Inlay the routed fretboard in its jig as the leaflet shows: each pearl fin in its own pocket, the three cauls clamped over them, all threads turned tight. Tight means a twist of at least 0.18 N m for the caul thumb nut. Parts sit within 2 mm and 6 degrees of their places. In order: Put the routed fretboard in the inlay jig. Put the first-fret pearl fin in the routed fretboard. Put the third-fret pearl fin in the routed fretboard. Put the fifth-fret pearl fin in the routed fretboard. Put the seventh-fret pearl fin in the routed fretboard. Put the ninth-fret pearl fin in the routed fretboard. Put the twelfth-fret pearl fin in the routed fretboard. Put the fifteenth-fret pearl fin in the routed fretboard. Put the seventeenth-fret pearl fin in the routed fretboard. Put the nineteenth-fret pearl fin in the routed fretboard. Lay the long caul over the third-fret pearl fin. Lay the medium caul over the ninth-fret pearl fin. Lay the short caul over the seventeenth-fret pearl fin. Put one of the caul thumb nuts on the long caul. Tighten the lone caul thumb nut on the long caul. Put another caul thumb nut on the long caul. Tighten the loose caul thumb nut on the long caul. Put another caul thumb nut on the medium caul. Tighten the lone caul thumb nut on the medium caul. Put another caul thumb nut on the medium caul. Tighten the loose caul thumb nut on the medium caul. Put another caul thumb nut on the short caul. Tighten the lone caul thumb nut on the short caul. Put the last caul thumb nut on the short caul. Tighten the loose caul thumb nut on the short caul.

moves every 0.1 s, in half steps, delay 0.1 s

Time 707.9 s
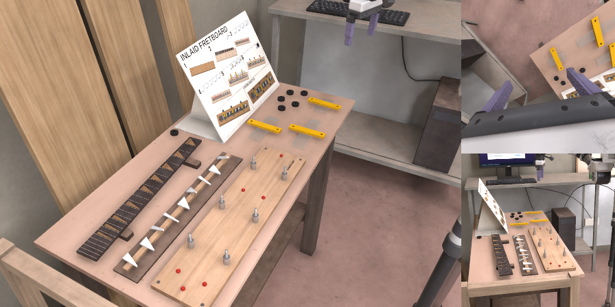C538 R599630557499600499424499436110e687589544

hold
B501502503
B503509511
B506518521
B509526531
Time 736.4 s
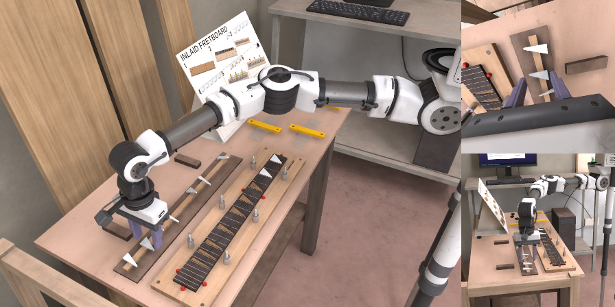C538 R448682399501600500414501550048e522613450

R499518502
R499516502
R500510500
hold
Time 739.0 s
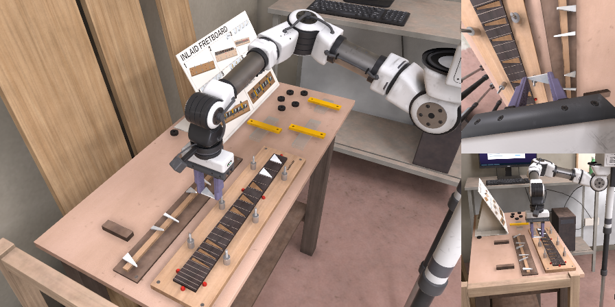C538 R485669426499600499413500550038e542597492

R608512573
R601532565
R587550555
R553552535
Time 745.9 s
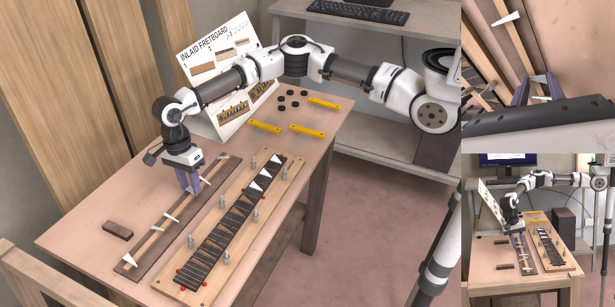C538 R470685444517598487423521560035e539613493

R503494499
R499488502501500503500
R500482504505500509500
R504482506513500516500
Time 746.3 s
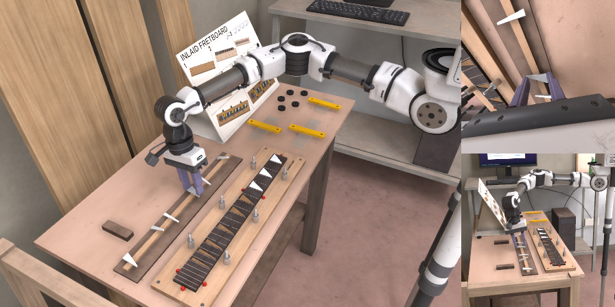C538 R471684443516598487423520560035e540612494

R510488506519500521500
R511494505516500519500
R506496502508500512500
hold
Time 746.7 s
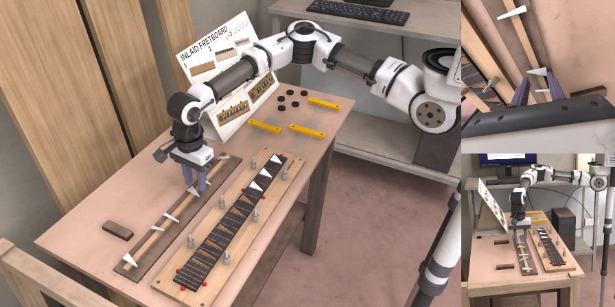C538 R472681444502600498421503561035e544605497

R502502501502500501500
hold
R500500500
hold
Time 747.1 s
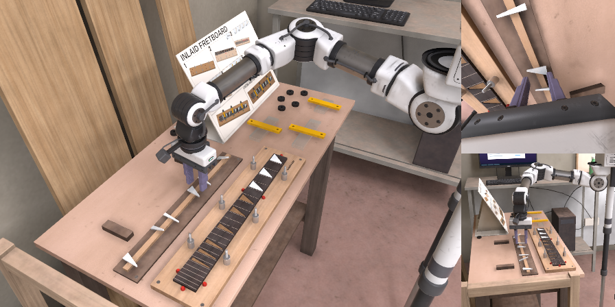C538 R473681445500600500421500561035e544604498

hold
hold
hold
R500500500500500500513
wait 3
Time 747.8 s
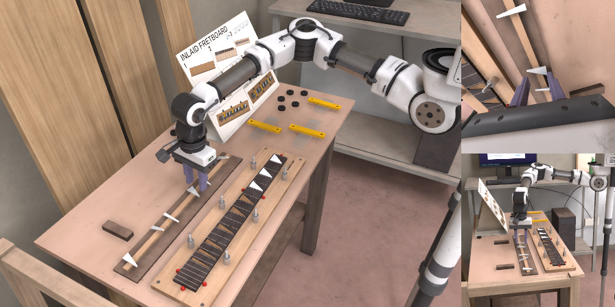C538 R473681445500600500421500561042e544604497

hold
hold
R499504497
R495510491
R493516491
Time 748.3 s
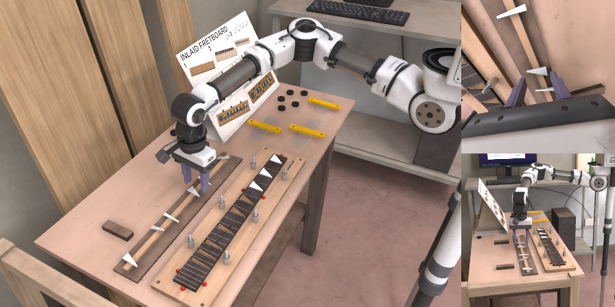C538 R472682444500600500421500561048e544604497

R494518493
R495516496
hold
hold
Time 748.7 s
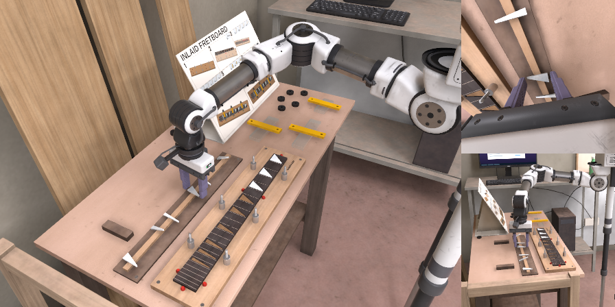C538 R471685443501600500421501562048e542606496

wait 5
R502498501500500500487
hold
R500500500
hold
